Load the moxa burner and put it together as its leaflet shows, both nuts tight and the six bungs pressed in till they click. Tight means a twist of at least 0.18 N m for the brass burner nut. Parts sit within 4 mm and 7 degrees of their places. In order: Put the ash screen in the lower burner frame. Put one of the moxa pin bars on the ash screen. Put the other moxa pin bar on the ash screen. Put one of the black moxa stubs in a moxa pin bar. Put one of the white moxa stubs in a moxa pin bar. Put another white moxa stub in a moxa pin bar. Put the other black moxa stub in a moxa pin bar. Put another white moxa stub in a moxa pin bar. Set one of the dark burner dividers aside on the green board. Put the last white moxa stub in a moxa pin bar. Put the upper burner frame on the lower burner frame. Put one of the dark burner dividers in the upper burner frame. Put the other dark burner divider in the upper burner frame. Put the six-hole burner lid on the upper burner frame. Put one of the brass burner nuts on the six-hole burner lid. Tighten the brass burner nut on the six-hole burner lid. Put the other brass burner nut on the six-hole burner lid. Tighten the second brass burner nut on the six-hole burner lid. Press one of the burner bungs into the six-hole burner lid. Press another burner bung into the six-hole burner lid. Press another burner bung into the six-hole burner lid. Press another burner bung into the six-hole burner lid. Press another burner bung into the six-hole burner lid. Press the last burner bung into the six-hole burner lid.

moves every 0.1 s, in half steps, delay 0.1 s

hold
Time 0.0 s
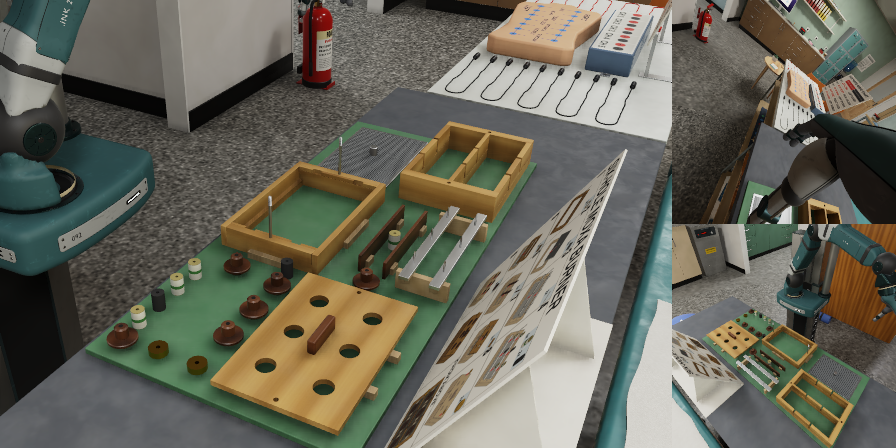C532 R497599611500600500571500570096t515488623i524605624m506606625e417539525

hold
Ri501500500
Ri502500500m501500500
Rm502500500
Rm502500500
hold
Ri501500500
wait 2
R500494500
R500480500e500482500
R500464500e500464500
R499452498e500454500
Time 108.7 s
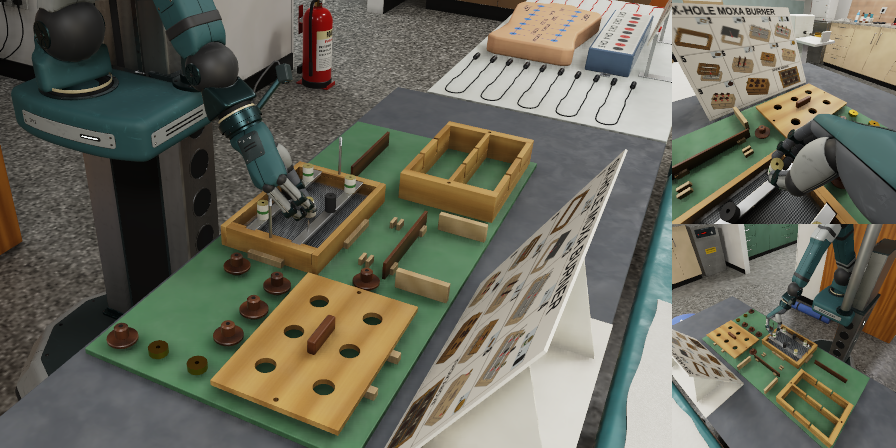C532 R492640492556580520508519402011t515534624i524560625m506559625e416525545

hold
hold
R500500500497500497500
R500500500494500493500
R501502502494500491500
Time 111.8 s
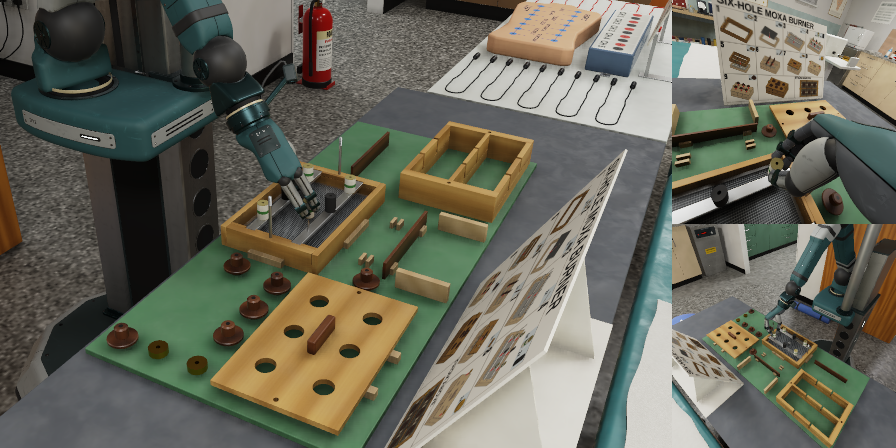C532 R493640492538590519531507405010t515534624i525560626m506559625e416525546

hold
hold
R501500502497498497500
R501498502492498494500
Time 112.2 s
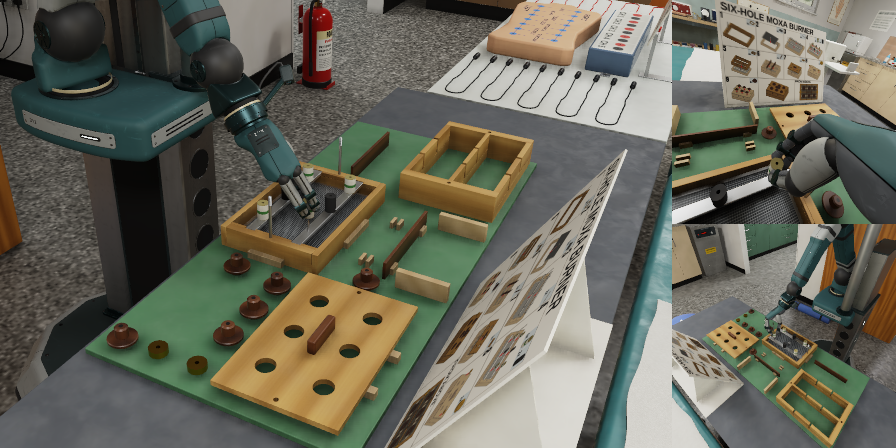C532 R493640492540590517532504405010t515534624i525560626m506559625e416525546

R499498502490496492500
R499500502487496491500
R501500502490496492500
R500500500492498494500
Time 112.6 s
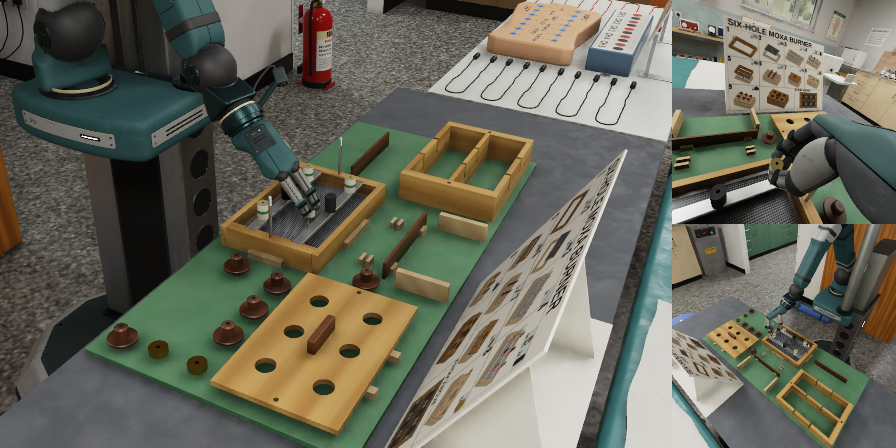C532 R493640492544589511534495406010t515534624i525560626m506559625e416525546

hold
hold
hold
R501500502504502501500
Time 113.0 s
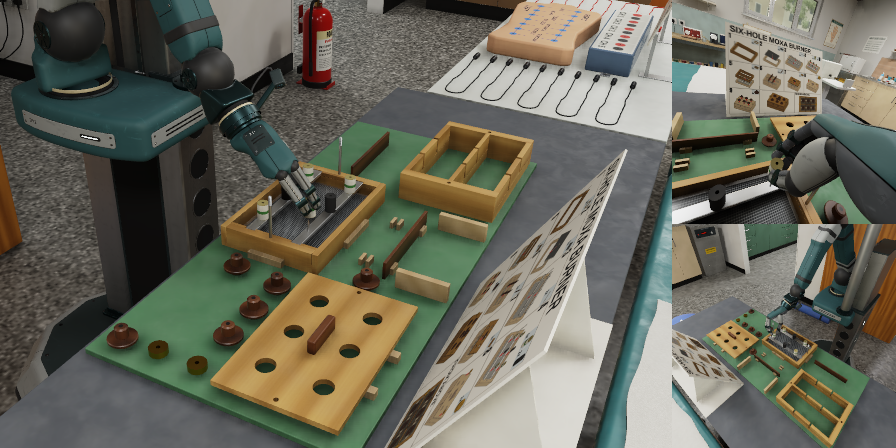C532 R493640492546588509535492407010t515534624i525560626m506559625e416525546

R500500500508506500500
R500500500513510501500
R498500501516512500500
R498500501516514500500
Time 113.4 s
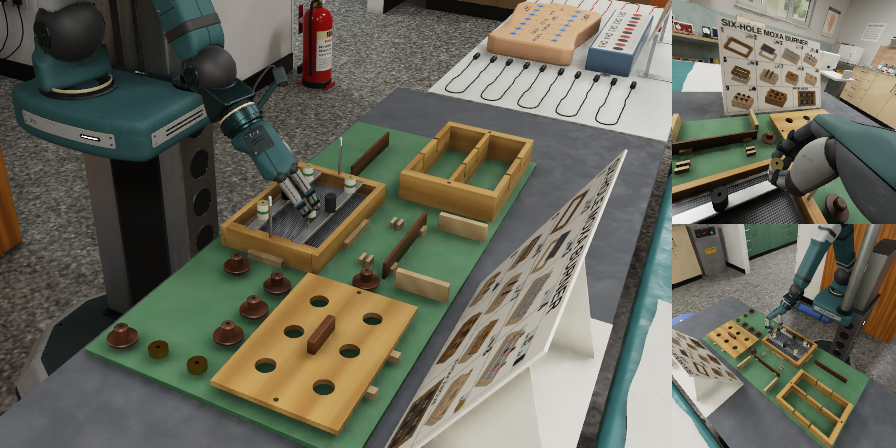C532 R493640492546587514530499405010t515534624i525560626m506559625e416525546

R499500498515512500500
R499500498509506502500
hold
hold
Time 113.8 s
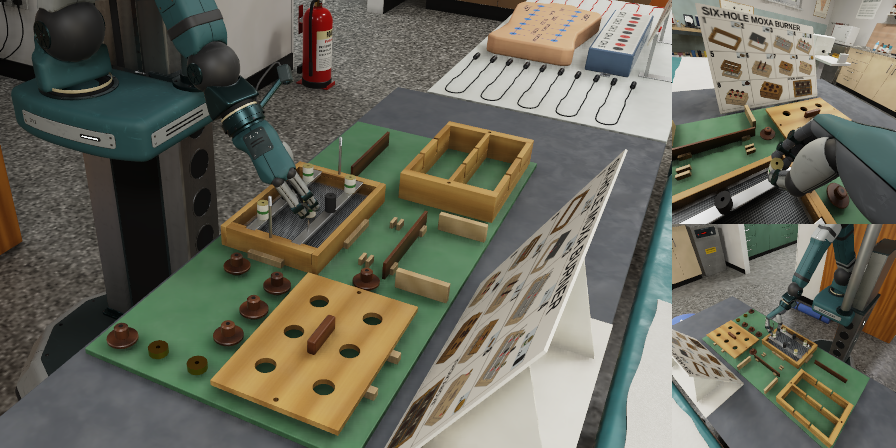C532 R493640492547586518523508403010t515534624i525560626m506559625e416525546

hold
R500500500499502496500
R500500500500506492500
R498502501501508489500
R498502501501508487500
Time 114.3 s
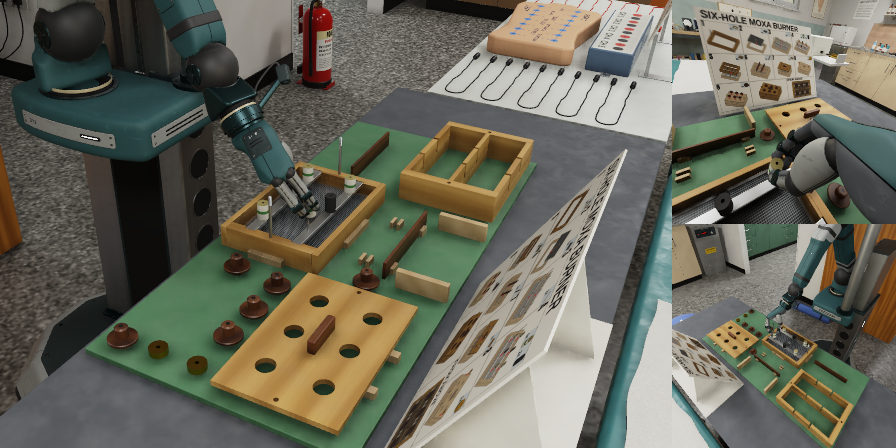C532 R493640492550585517522507403010t515534624i525560626m506559625e416525546

R498502501500508485500
R498502501501508487500
R498502501500504492500
hold
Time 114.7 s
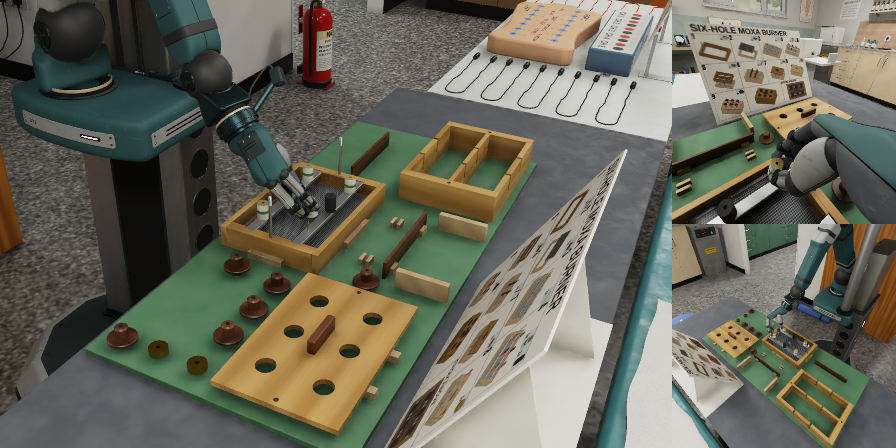C532 R493640492559580514516505401010t515534624i525560626m506559625e417526545

hold
R500498500502498506500
R500498500503494510500
R502498499502492514500
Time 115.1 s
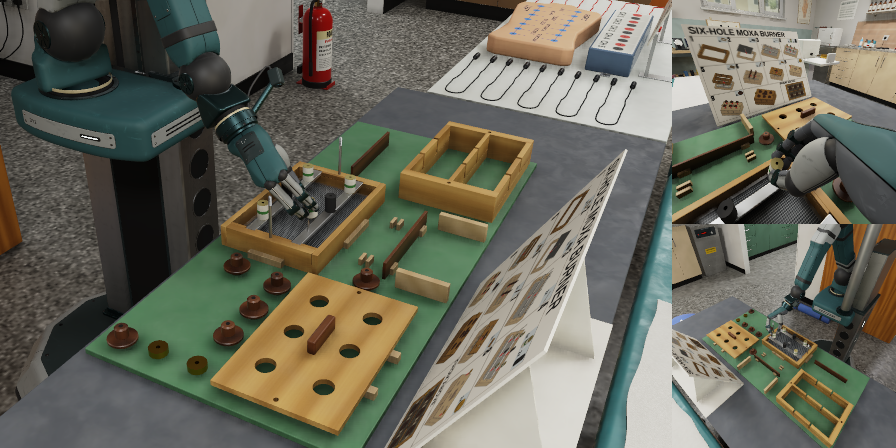C532 R493640492559580514516505401010t515534624i525560626m506559625e417526545

R502498499503492518500
R502498499504492515500
R500498500503494510500
hold
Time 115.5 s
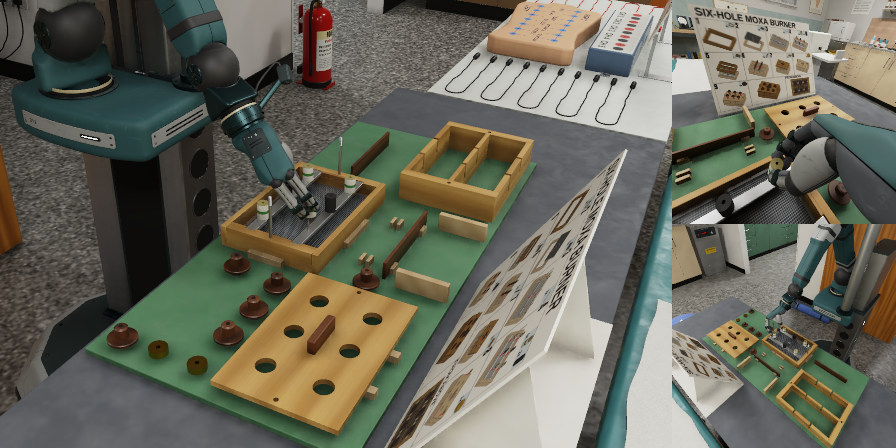C532 R493640492548585519521510403010t515534624i525560626m506559625e416525546

R499500498
R499500498500500500500t502504499i499494498
R500500500
hold
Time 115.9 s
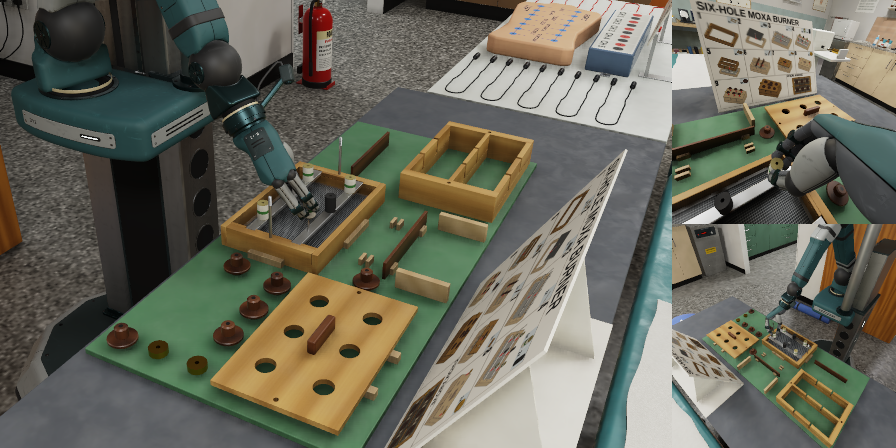C532 R493640492547586520522510403011t515534624i525560626m506559625e416525546

R498500501497500497500
R498500501496502493500
R499498502496502493500
R501498502496500493500
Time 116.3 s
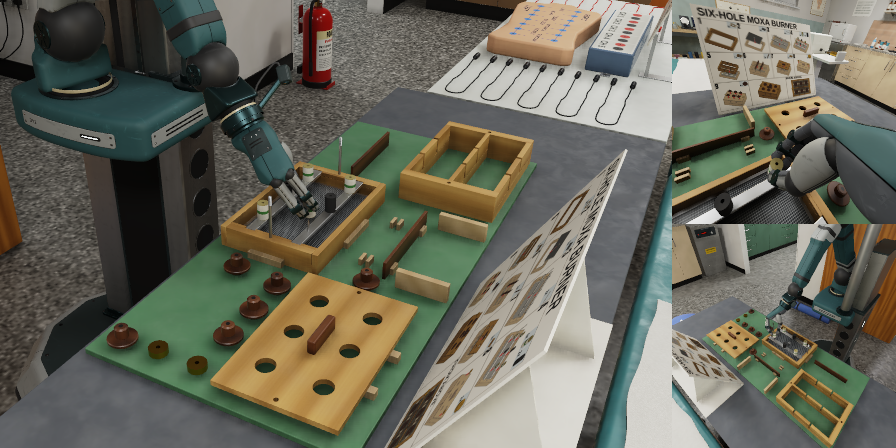C532 R493640492550585518521508403011t515534624i525560626m506559625e416525546

R500500500
R500502500499500498500
hold
hold
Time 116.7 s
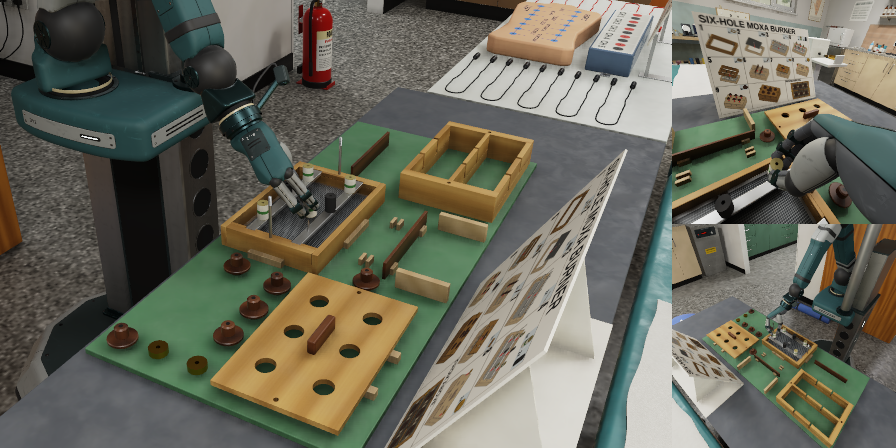C532 R493640492552584516521505402011t515534624i525560626m506559625e416525546

R502498506499496504500
R507498511498490509500
R512498515497484513500
R513498519498482515500
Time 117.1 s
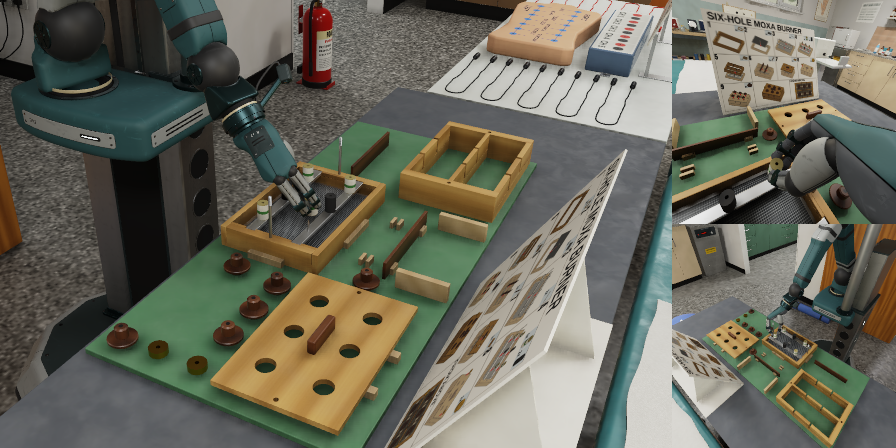C532 R494640494547586518526506404011t515534624i525560626m506558625e416525546

R511498518497486511500
R507498513498490507500
R504500507499494504500
hold
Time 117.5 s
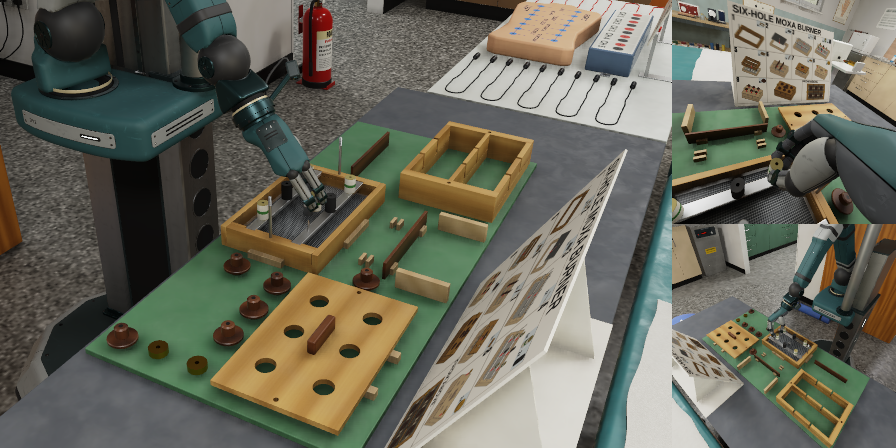C532 R495640497538590520535506406011t515534624i525560626m506558625e417525547

hold
hold
B504500500
B512500500
B518500500
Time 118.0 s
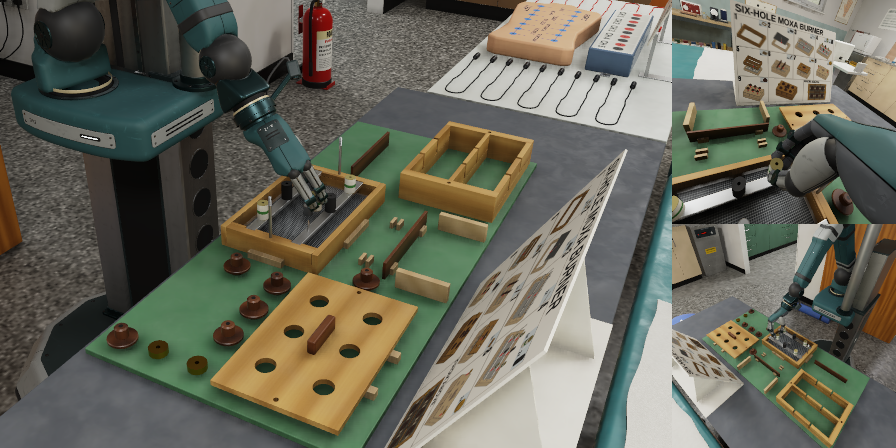C532 R495640497538590520535506407011t515534624i525560626m506558625e417525547

Rt500505499 B515500500
hold
hold
hold
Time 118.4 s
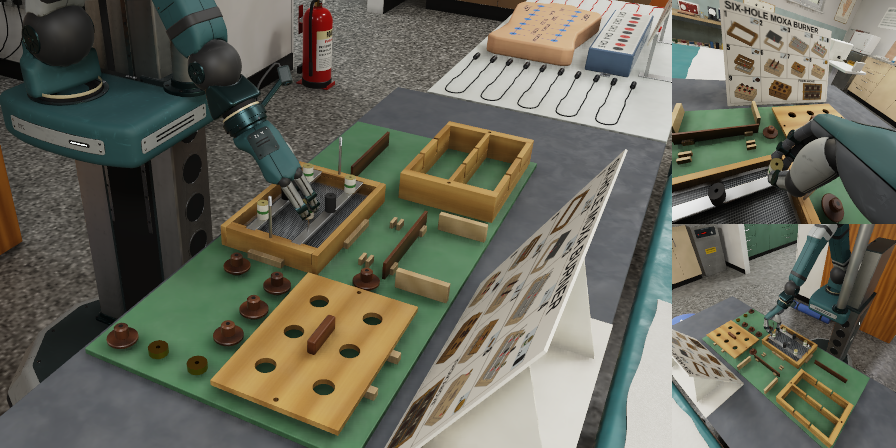C532 R492640491538590521535506407011t515533624i525560626m506559625e414525542

hold
R499502498503500503500
R501506498503500505500
R501510498503500503500
